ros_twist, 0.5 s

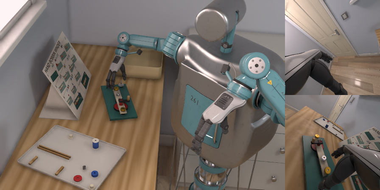R 38 -634 86, -4 10 -99, 97 22 -2, 92, tips 16 -6 124, 24 99 126, 7 102 125. L 426 267 504, 0 0 -100, -100 0 0, 96, tips 15 12 123, 21 -106 124, 4 -106 125. Base. Camera 1133 766 1188, -56 -62 -55, -76 65 5

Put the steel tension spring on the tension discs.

right_twist: {linear: {x: 0.124, y: 0.093, z: 0.017}, angular: {x: -0.04, y: -0.01, z: 0.07}}
right_gripper: {position: 0.079}
right_thumb: {thumb_x: -0.001, thumb_y: 0.014, thumb_z: 0.001}
right_index: {index_x: 0.000, index_y: -0.011, index_z: 0.001}
right_middle: {middle_x: 0.001, middle_y: -0.017, middle_z: 0.000}
left_twist: {linear: {x: 0.000, y: 0.000, z: 0.000}, angular: {x: 0.00, y: 0.00, z: 0.00}}
left_gripper: {position: 0.096}
left_thumb: {thumb_x: 0.000, thumb_y: 0.000, thumb_z: 0.000}
left_index: {index_x: 0.000, index_y: 0.000, index_z: 0.000}
left_middle: {middle_x: 0.000, middle_y: 0.000, middle_z: 0.000}
cmd_vel: {linear: {x: 0.000, y: 0.000}, angular: {z: 0.000}}
